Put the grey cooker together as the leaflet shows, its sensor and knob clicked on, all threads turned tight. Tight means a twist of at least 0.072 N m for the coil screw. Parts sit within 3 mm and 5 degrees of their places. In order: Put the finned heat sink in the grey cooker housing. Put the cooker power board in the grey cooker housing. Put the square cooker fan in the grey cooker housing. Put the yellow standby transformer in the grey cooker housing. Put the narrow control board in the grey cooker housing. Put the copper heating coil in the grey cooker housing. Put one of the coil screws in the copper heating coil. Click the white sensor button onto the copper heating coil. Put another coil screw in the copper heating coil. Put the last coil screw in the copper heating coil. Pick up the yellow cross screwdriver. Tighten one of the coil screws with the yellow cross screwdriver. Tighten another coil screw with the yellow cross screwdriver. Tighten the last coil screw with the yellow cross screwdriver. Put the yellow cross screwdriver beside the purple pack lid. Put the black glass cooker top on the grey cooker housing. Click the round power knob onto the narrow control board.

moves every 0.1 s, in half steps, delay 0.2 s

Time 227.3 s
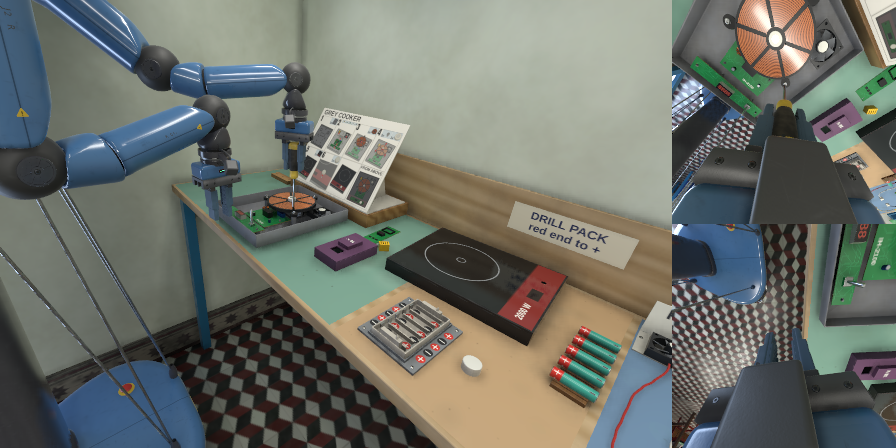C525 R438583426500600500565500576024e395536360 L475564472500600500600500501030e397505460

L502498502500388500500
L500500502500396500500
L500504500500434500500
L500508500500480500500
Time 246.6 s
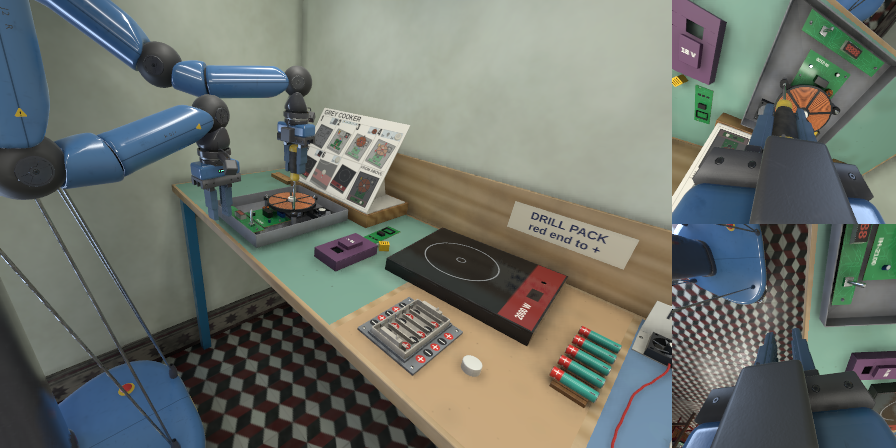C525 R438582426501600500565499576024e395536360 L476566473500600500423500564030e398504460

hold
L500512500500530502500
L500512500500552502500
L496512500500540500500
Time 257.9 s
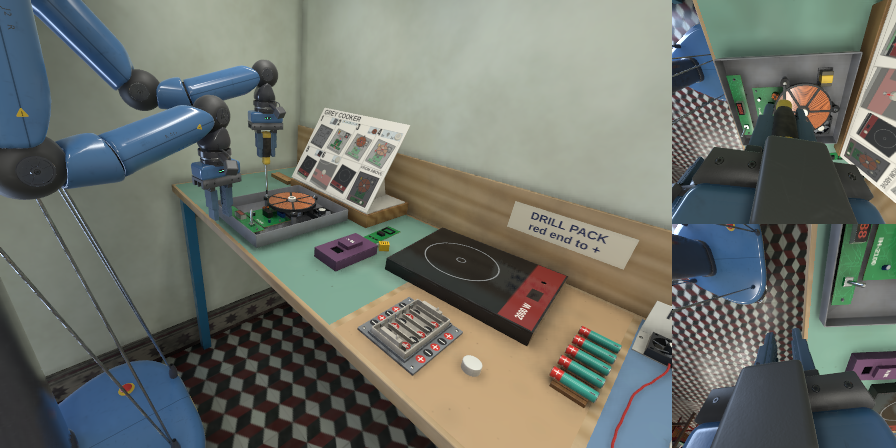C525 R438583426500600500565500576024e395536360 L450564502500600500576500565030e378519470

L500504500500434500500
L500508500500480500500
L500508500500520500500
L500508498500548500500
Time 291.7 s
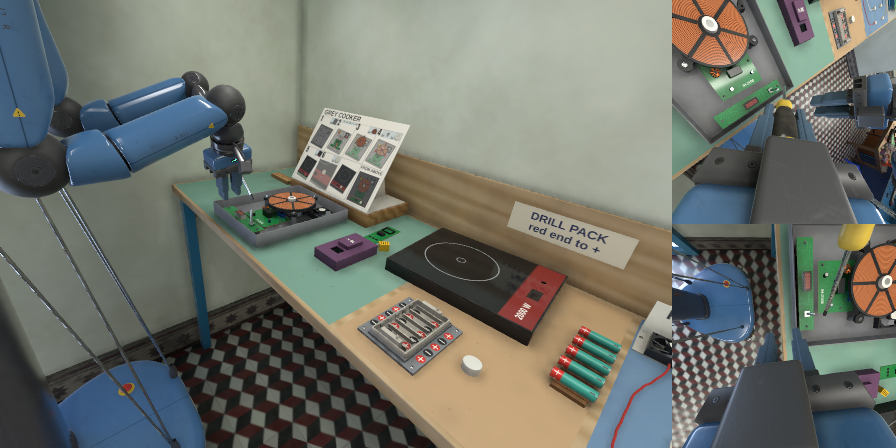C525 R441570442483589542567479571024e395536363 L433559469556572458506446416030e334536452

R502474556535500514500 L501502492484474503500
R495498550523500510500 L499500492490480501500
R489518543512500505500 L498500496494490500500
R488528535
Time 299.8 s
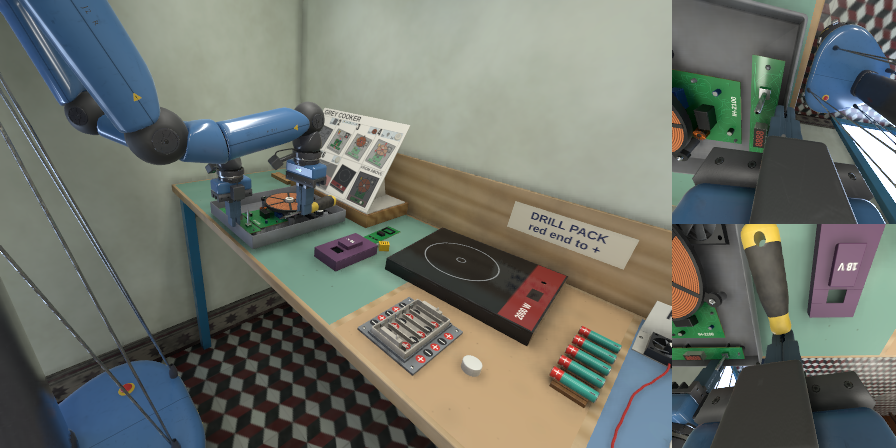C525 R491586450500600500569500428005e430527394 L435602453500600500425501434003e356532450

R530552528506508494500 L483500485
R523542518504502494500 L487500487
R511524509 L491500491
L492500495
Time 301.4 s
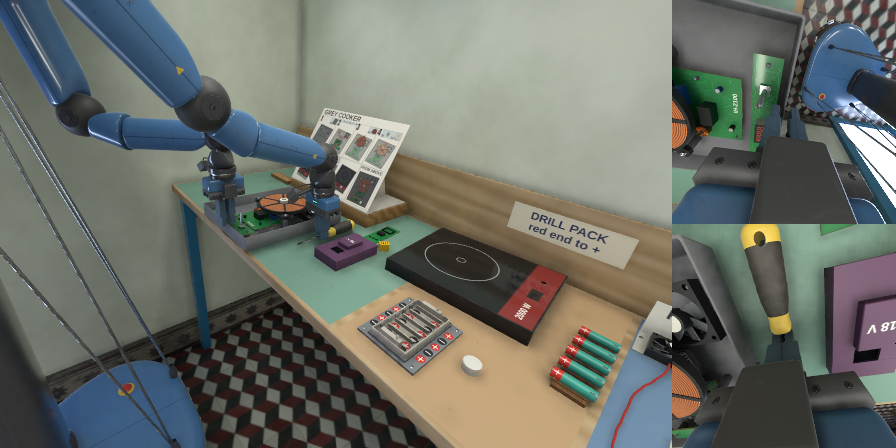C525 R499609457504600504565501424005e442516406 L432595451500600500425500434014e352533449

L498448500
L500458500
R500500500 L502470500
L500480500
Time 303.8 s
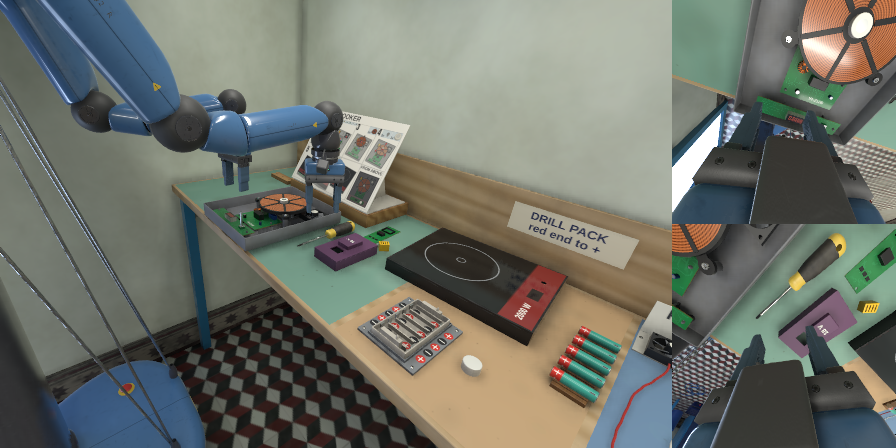C525 R498583444501600500596499529060e434525394 L432583481500600499587500450060e356532457

R502500472500444500500 L499500538500430500500
R502500478498456500500 L499498540500428500500
R501500484498466500500 L499500538500428500500
R501500492500482500500 L499500538502430500500
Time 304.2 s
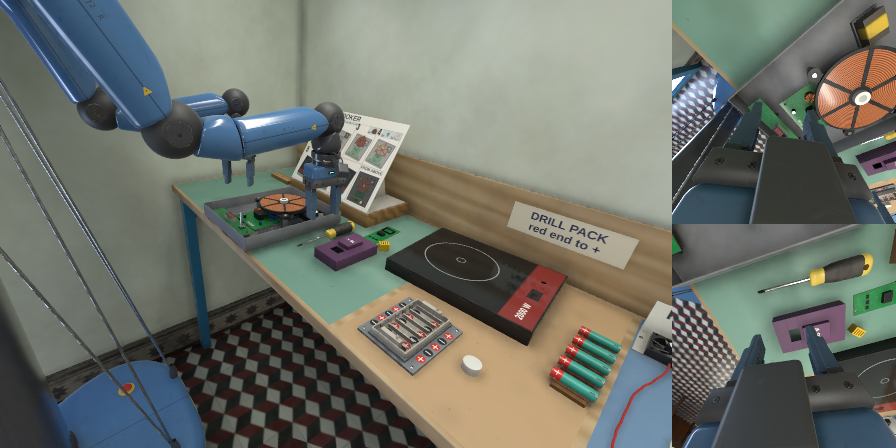C525 R498583438501600500576500565060e433527391 L432583489500600499600500502060e358531460

L499500538502432500500
R500498500500500500500 L500498534500438500500
R500498500 L500498530500444500500
L500500524500454500500
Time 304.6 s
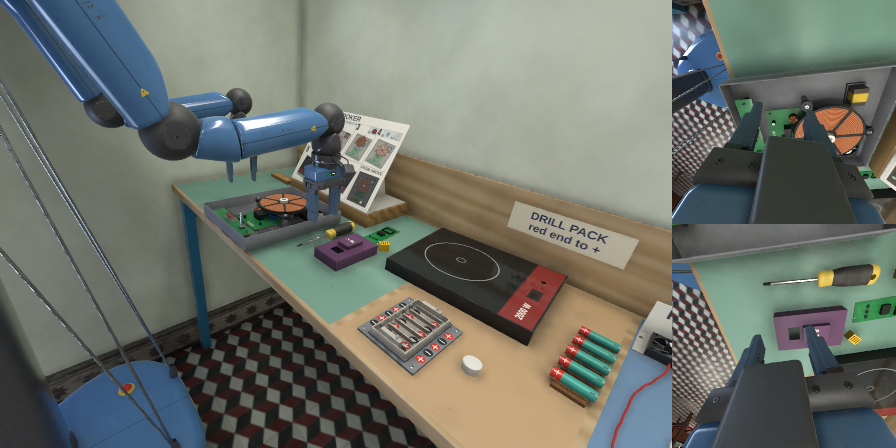C525 R499583436500600500570500571060e433527391 L432583497500600499586501551060e360530464

L499500518502466500500
L499498510502482500500
hold
hold
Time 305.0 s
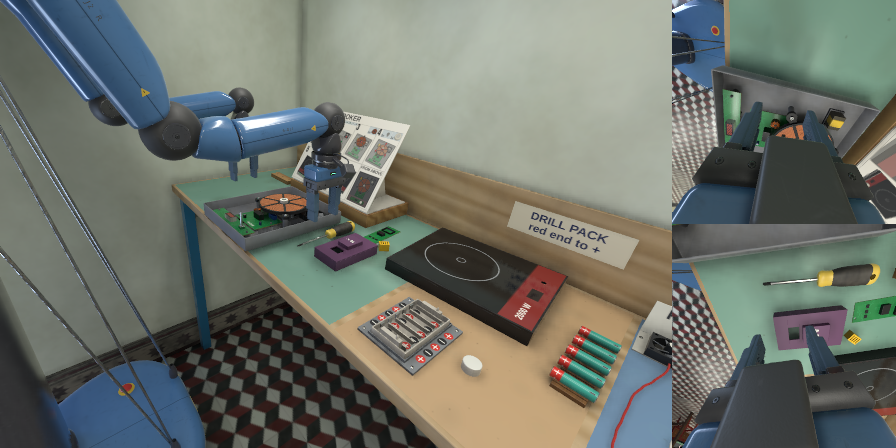C525 R499583437500600500570500571060e433527391 L432583502500600500569501572060e361529465

hold
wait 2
B502497500
B505490500
B509483500
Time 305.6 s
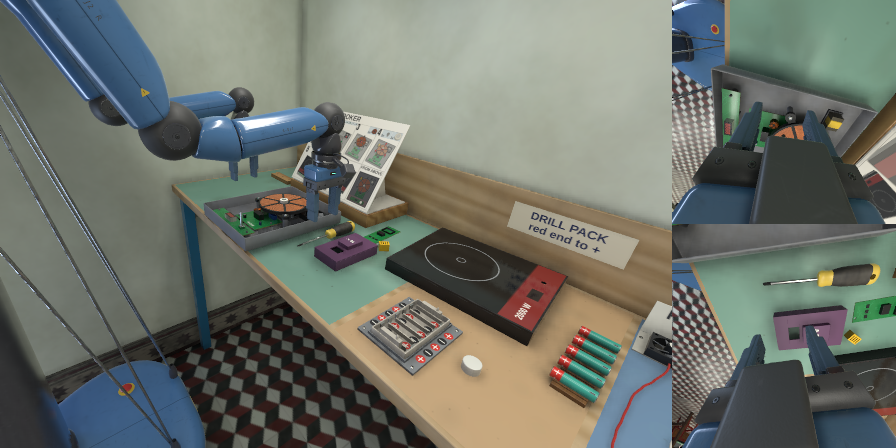C525 R499582436501600500570500571060e433527390 L432583501500600500570500572060e362529465

B512476500
B516470499
R506504496 L506502496 B519464499
B522459500
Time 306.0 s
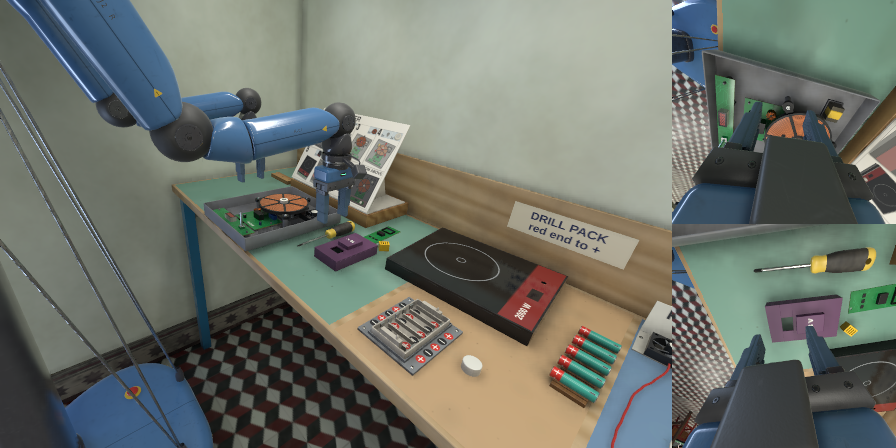C525 R509582432501600500570500571060e443527386 L442583497500600500570500572060e372529461

B524454500
B526449500
B528446499
B529443499
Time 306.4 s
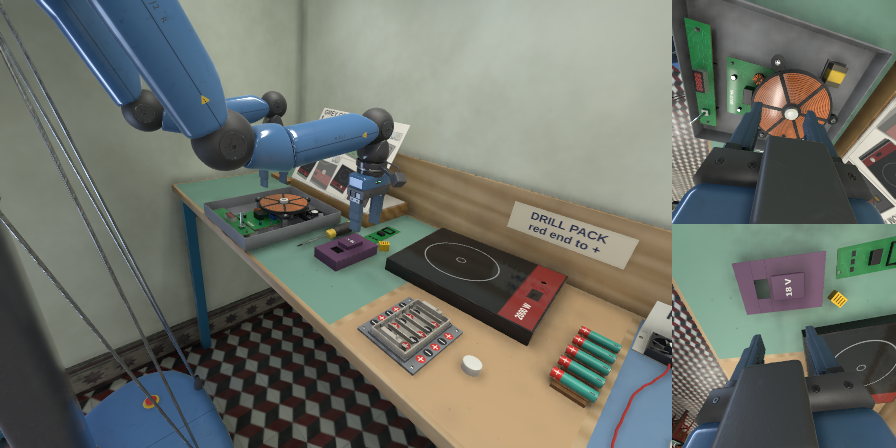C525 R530582424501600500570500571060e465527378 L464583489500600500570500572060e393529453

B531440499
B532438500
B533438500
B532438499
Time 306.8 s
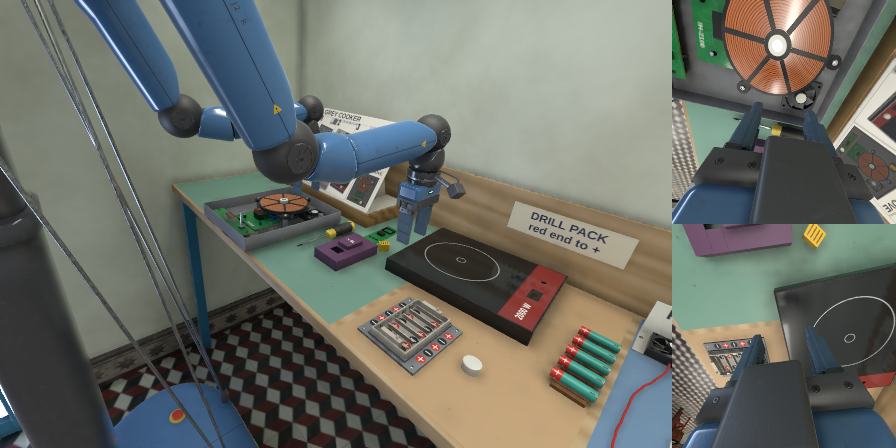C525 R562583411500600500570500571060e492527367 L495583476500600500570500572060e421529442

B532439499
B531440499
B530442500
B529444500
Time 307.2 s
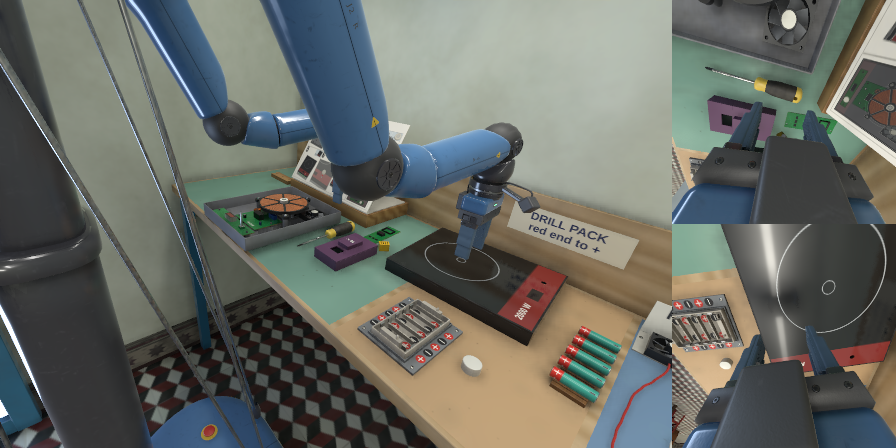C525 R590583400500600500571500571060e521527356 L524583465499600500570500571060e450529431

B527448500
B525452499
B522457499
B519463499
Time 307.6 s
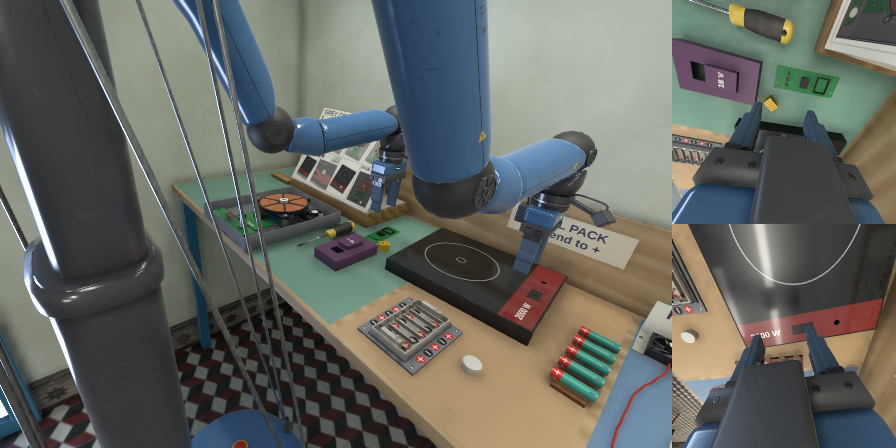C525 R612583391500600500571500571060e545527346 L545583456499600500570501571060e474529421

B516469500
B513475500
B510481500
B507488500
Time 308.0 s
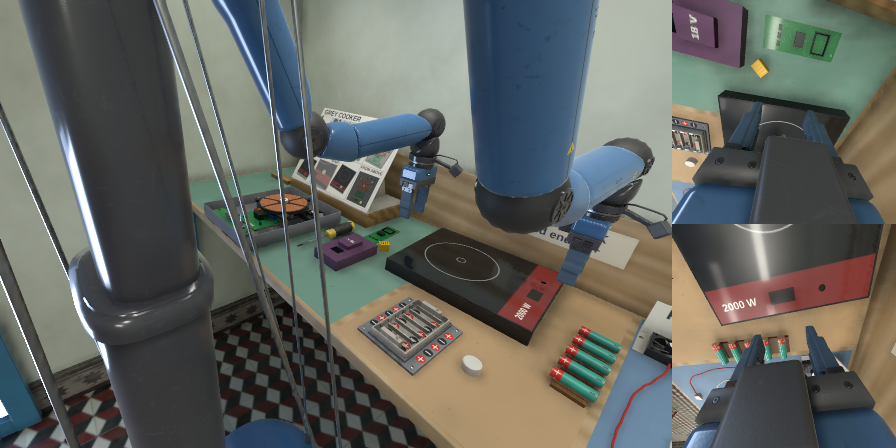C525 R627583385500600500571500571060e560527340 L560583450499600500570501571060e489529415

B503494500
hold
hold
hold
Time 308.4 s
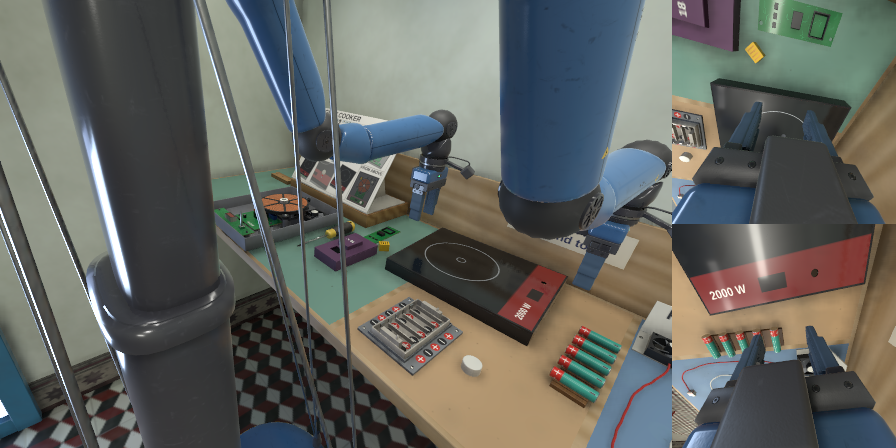C525 R630583383500600500571500571060e564527338 L564583449499600500570501571060e493529413

hold
hold
hold
hold
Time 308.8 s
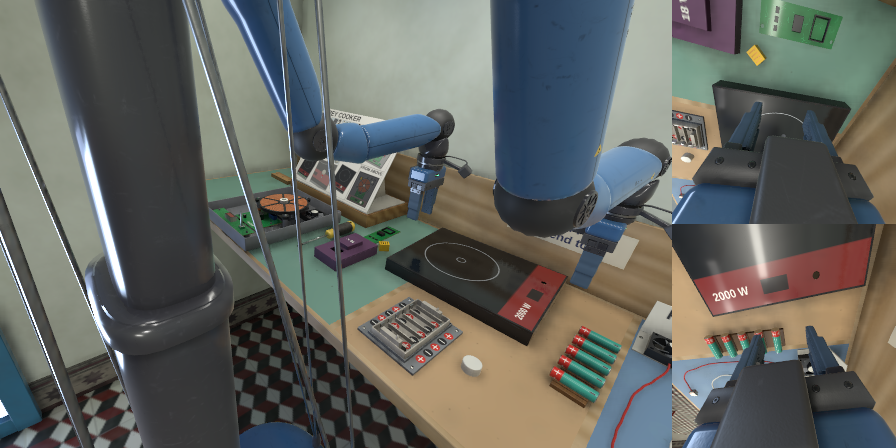C525 R629583383501600500571500571060e563527338 L563583449500600500570500571060e492529413

hold
hold
R493514510 L494518506
R491530519500498500500 L491536511
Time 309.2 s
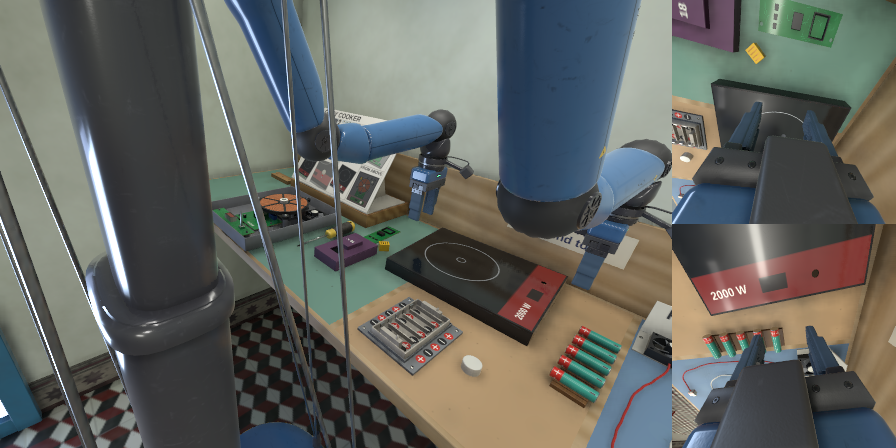C525 R630583383500600500571500571060e564527338 L564583449499600500570500571060e493529413

R493538518 L489540513
R497538512500498500500 L491534511500498498500
R498524504 L494520506
R498508500
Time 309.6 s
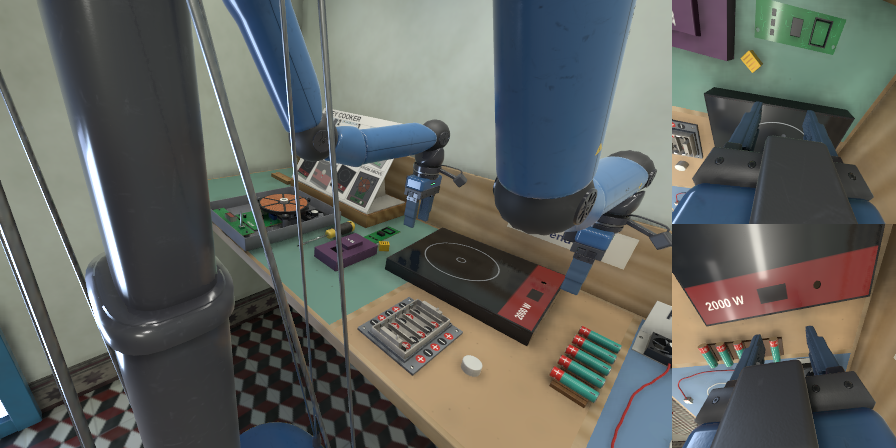C525 R628590387500600500570500572060e564527340 L562591451500600500570500572060e491529414

hold
hold
R500498500
hold
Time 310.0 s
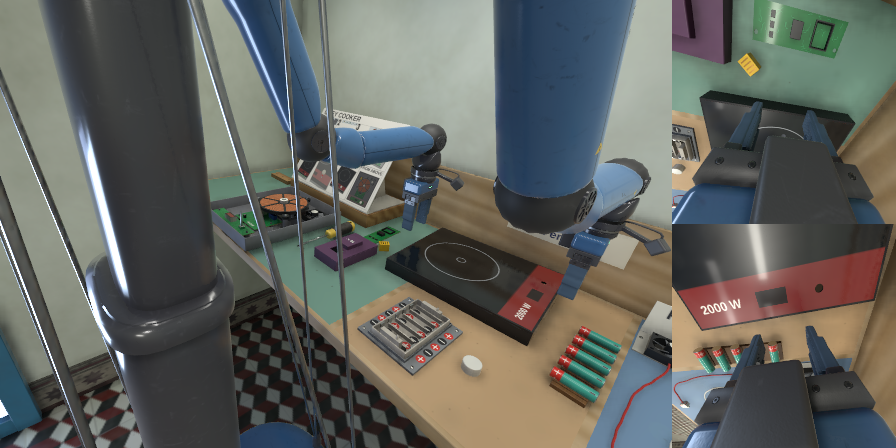C525 R628592387500600500570500572060e564527340 L561592452500600500570500572060e491529414

hold
R502498500
hold
hold
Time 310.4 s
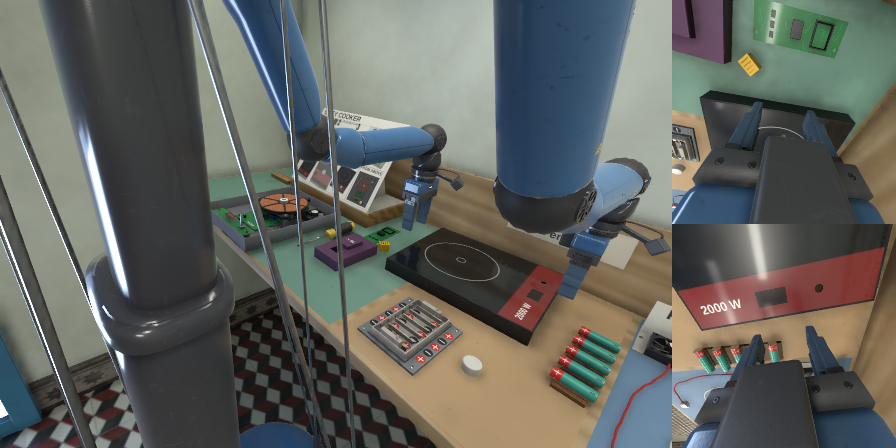C525 R628591387500600500570500572060e564526340 L561592452500600500570500572060e491529414

hold
R498512498 L502518500
R498522498 L504538500
R500524498 L502548500
R500522500 L500548500
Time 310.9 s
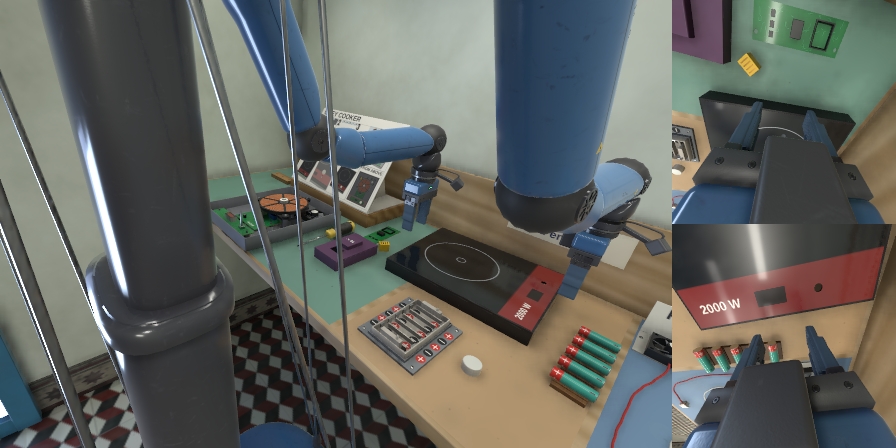C525 R628593387500600500570500572060e564526340 L561594452500600500570500572060e492529414

R500532500 L500540500
R500542500502500500500 L500530500
R500540498
R500530500500500500500 L500504498502500502500
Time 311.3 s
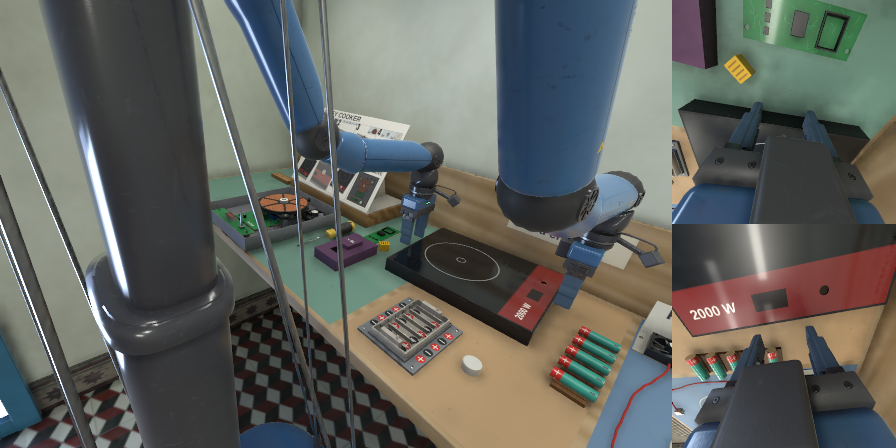C525 R628601387500600500570500572060e565526340 L562605452500600500570500572060e493528415

R496514504496500496500 L502498496504500504500
R491502507494500494500 L507498492506500506500
R491498507496500496500 L507498492
R491498509 L509498491
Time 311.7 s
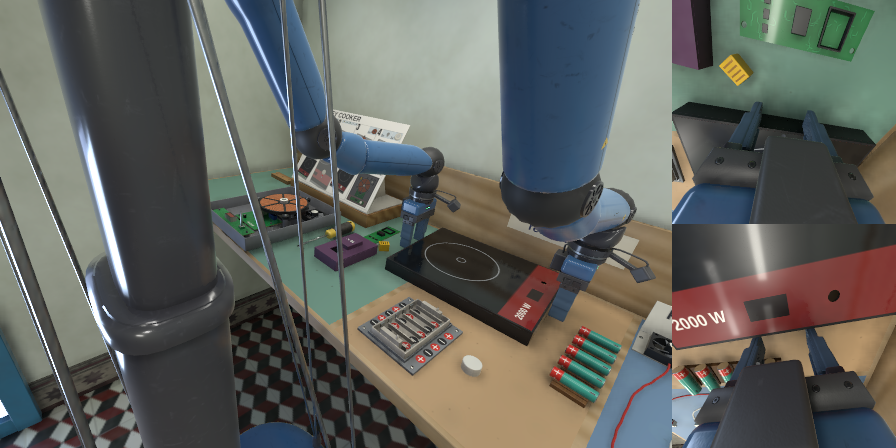C525 R628605387502600498570500572060e565526341 L562605451497600503570500572060e495528414

R489498511 L511500489
R487498511 L513500487
R487498513502500502500
hold
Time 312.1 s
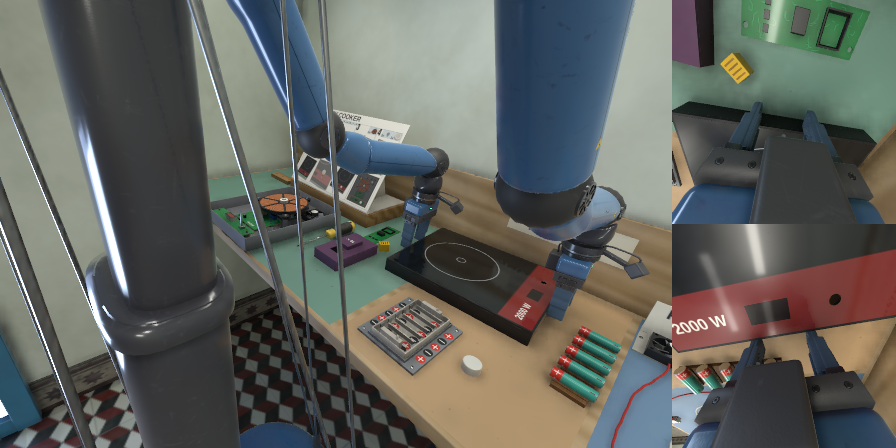C525 R628605387504600496570500571060e564526342 L562605451495600504570500572060e495527414

hold
R487476513 L513478487
R487452513 L513454487
R487432513 L515430487
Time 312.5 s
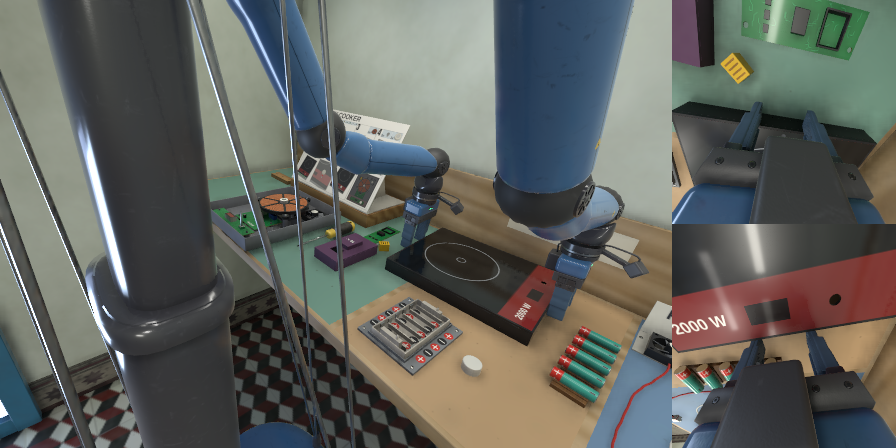C525 R628604387504600495570500572060e564526341 L562604451495600504570501572060e495528414

R483424511 L513420487
R477426508504504504500 L513420489498504496500
R470434506504506504500 L515430493496508496500
R458450499504512504500 L514446497496512496500
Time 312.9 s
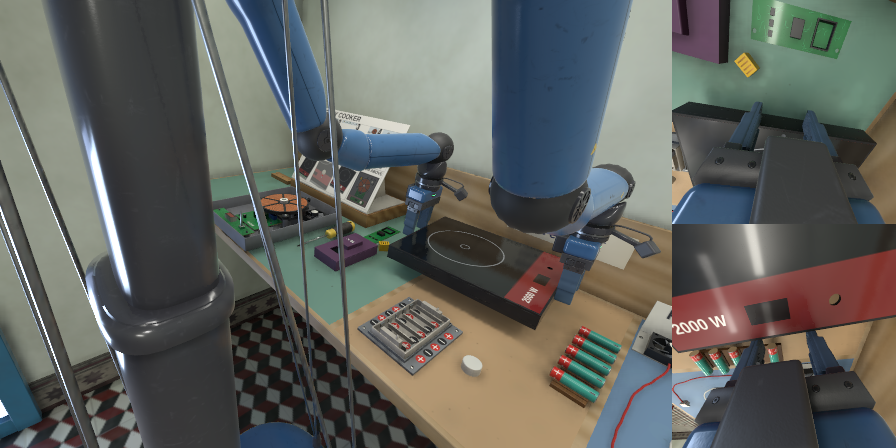C525 R628591387505600495570500571060e562527340 L562592451495600504570501572060e494529413

R444466494504518504500 L514460501496518496500
R429480487504524502500 L516474505496524496500
R417488484506528502500 L516486505496530494500
R411492484506530504500 L514492501494532496500
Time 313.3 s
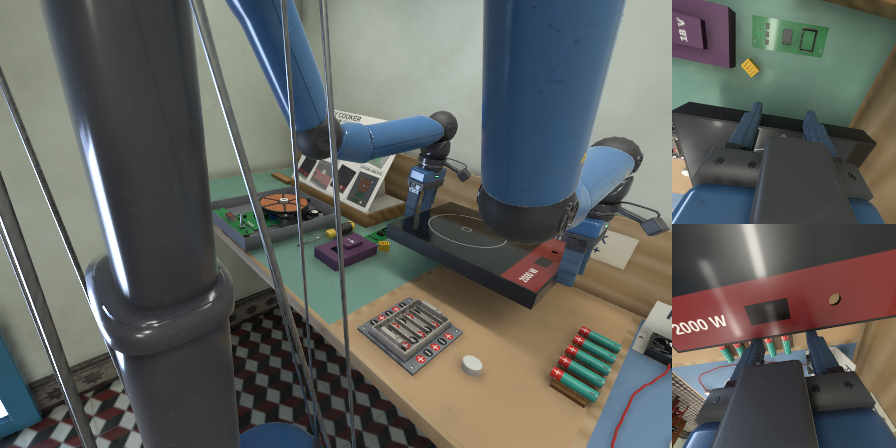C525 R619582382504600494579500561060e554531335 L562582455495600505579501561060e494528415

R409492486506530504500 L514492499494532496500
R410494492506530502500 L516494497494532496500
R410494494506530502500 L519496493494532498500
R412494498506530502500 L519496489494532498500
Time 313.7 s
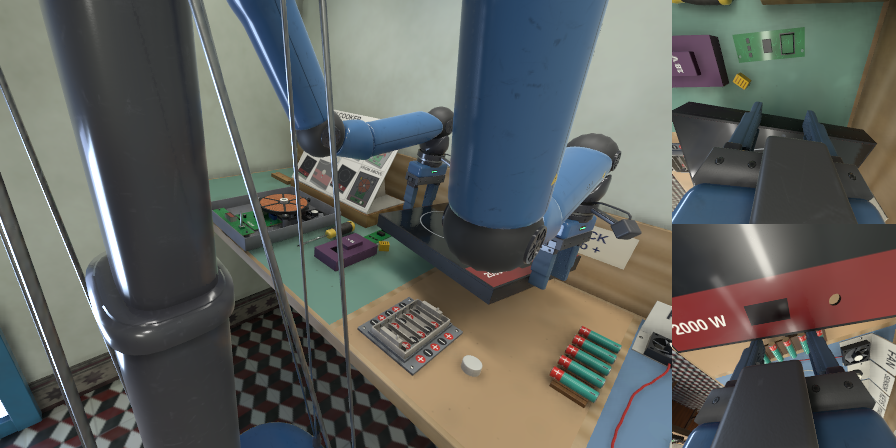C525 R601582375503600494591500541060e541535325 L563582459497600506591500541060e495527417

R412492500506530502500 L517496485494532498500
R412492504508530501500 L515498481494530498500
R413492506508530501500 L513498479494530498500
R413490510508530501500 L512498475494530500500
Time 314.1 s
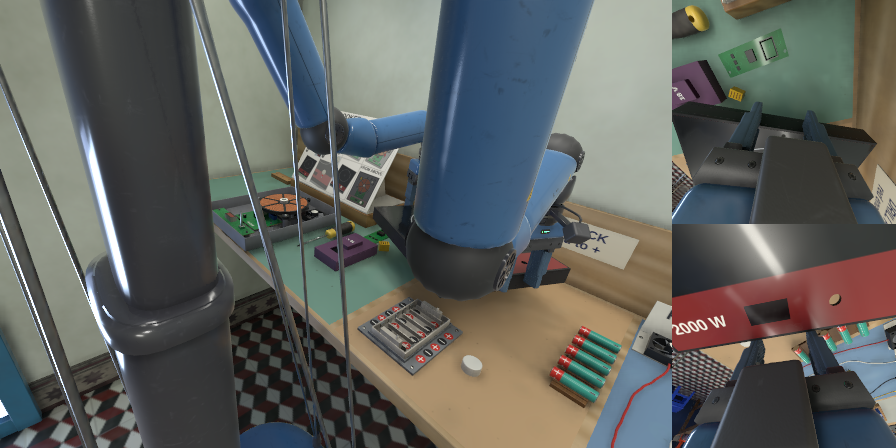C525 R585582371501600492598500521060e530537315 L566581461498600507598500521060e497526418

R415490512508530501500 L512500473494532500500
R417490516508530501500 L512502471494532502500
R419490518508530501500 L510500469494532502500
R420490521508530501500 L508500465492530501500
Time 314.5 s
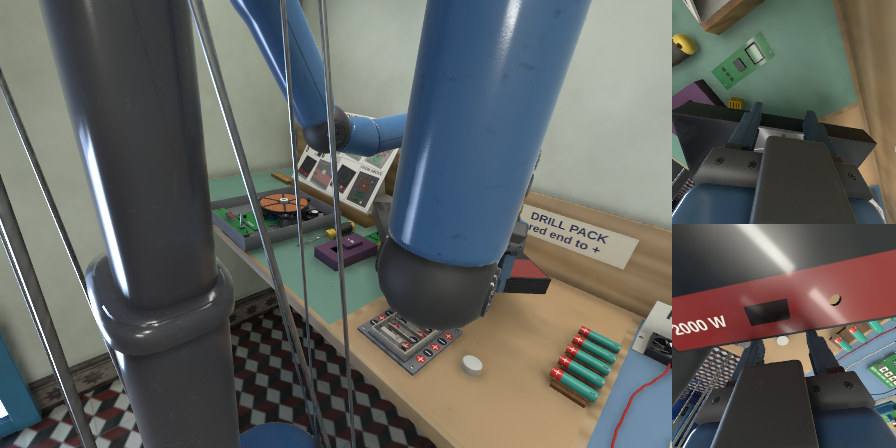C525 R566582369500600492600500497060e524536305 L568581460500600507600500498060e498525418

R420490523508530499500 L507500462492532501500
R420490527510530499500 L505500462494532502500
R424490529508530499500 L501502460494532504500
R428490531508530499500 L499502458494530504500
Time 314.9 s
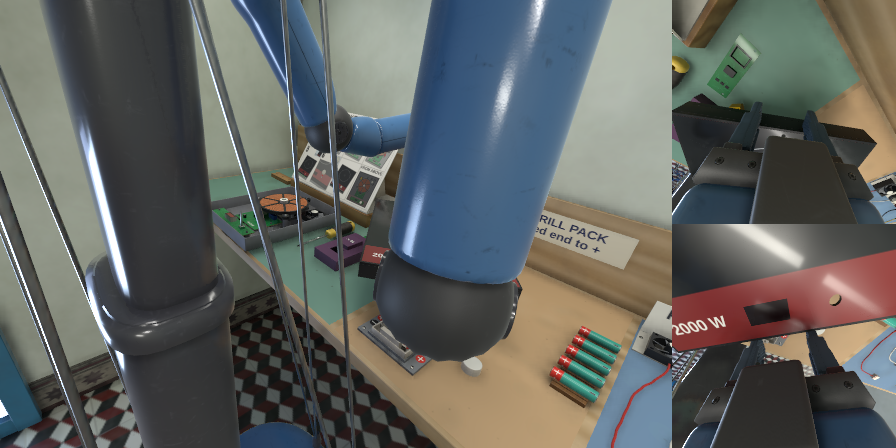C525 R545582369498600493596500471060e525535297 L572581457502600507596500472060e499525417

R436490532508528499500 L497502458494528504500
R446490532508524499500 L495504460494526504500
R454490531508522499500 L493504463494522504500
R464492530508518499500 L490504465496518506500
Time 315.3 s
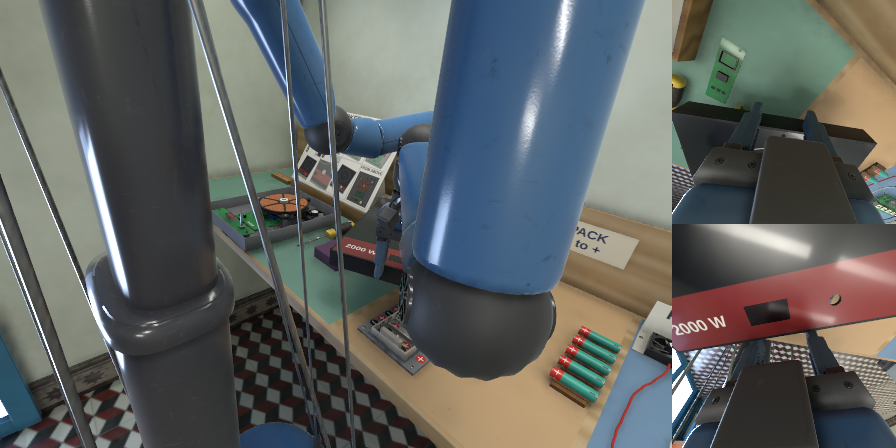C525 R530582372497600493588499453060e530535296 L573581452504600506588499453060e499526415

R474492528506514498500 L488502469496514506500
R488490523506508498500 L486504475
R501490520 L485504479494504506500
hold
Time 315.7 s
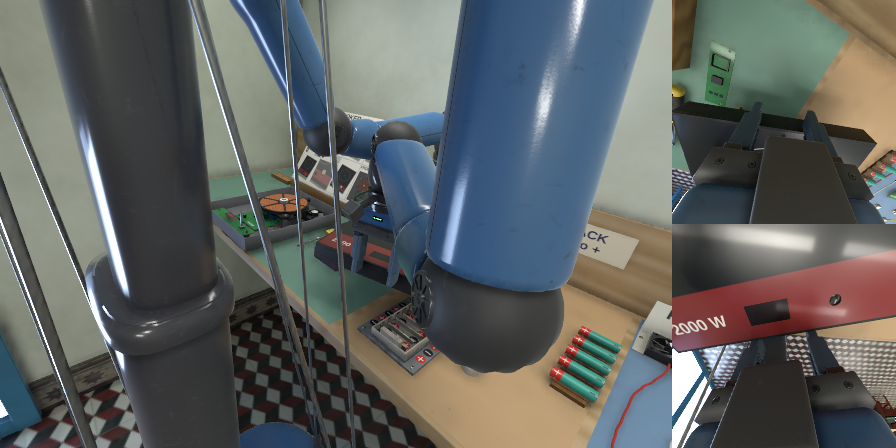C525 R523582373496600493583500445060e532535298 L574581450504600506584500445060e498526414

hold
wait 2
B500501499
B499503499
B498504499
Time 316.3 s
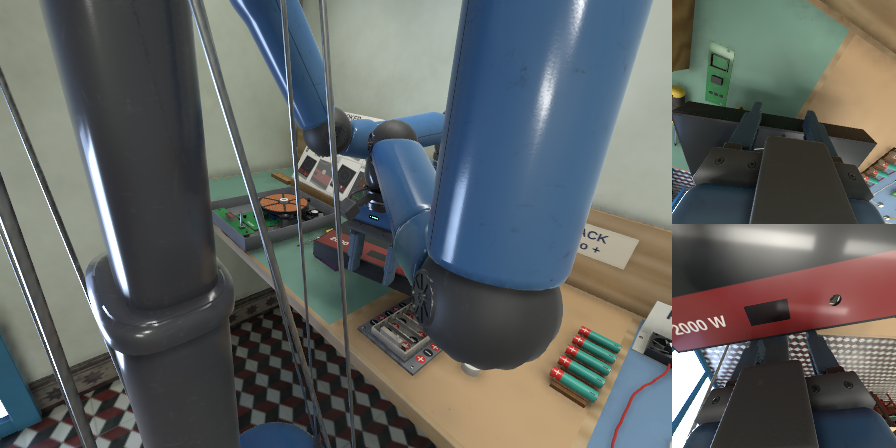C525 R523582374496600493583500445060e532535298 L574581450504600506583500445060e498526414

B498505499
B498505499
B498506498
B498507498
